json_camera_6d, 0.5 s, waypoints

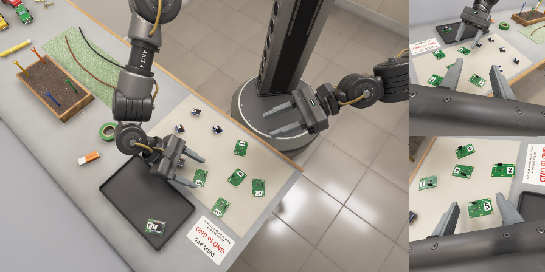R -22 101 725, 75 47 46, -27 86 -42, 65. L 171 -29 664, -89 37 28, -17 -82 55, 48. Camera 1556, -4 -45 -89
{"right": {"position": [-0.022, 0.101, 0.725], "rotation": [0.597, -0.192, -0.779, -0.274, 0.864, -0.423], "gripper": 0.065}, "left": {"position": [0.171, -0.029, 0.664], "rotation": [-0.429, -0.438, -0.790, -0.166, -0.821, 0.546], "gripper": 0.048}}

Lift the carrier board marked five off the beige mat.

{"right": {"position": [-0.013, 0.115, 0.748], "rotation": [0.597, -0.191, -0.779, -0.275, 0.864, -0.422], "gripper": 0.065}, "left": {"position": [0.171, -0.029, 0.664], "rotation": [-0.430, -0.438, -0.790, -0.167, -0.821, 0.546], "gripper": 0.048}}
